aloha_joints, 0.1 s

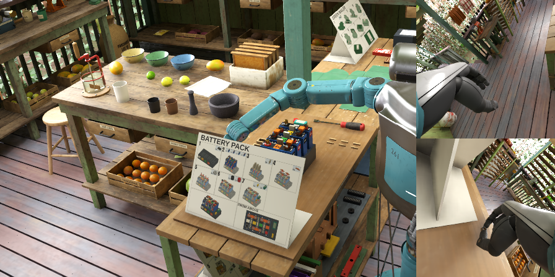R joints 91 53 -101 62 71 -41 38, 646 -468 878, 0 0 -100, 96 -28 0, 2, tips 18 34 106, 19 57 108, 7 44 63. L joints 6 106 30 105 99 -77 24, 449 431 1195, 0 0 -100, -100 -1 0, 43, tips 15 -18 125, 21 -76 126, 5 -76 126. Torso joints 286. Base. Camera 1135 1077 2036, -25 -82 -51, -92 36 -12
[0.106, 1.847, 0.520, 1.838, 1.726, -1.341, 0.412, 0.45, 0.015, -0.018, 0.125, 0.021, -0.076, 0.126, 0.005, -0.076, 0.126, 1.585, 0.923, -1.764, 1.076, 1.243, -0.713, 0.661, 0.02, 0.018, 0.034, 0.106, 0.019, 0.057, 0.108, 0.007, 0.044, 0.063, 0.286, 0.000, 0.000, 0.000]

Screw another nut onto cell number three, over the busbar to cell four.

[0.106, 1.847, 0.520, 1.838, 1.726, -1.341, 0.412, 0.45, 0.015, -0.018, 0.125, 0.021, -0.076, 0.126, 0.005, -0.076, 0.126, 1.638, 0.949, -1.743, 1.118, 1.250, -0.783, 0.644, 0.00, 0.018, 0.038, 0.104, 0.020, 0.052, 0.105, 0.007, 0.044, 0.063, 0.286, 0.000, 0.000, 0.000]
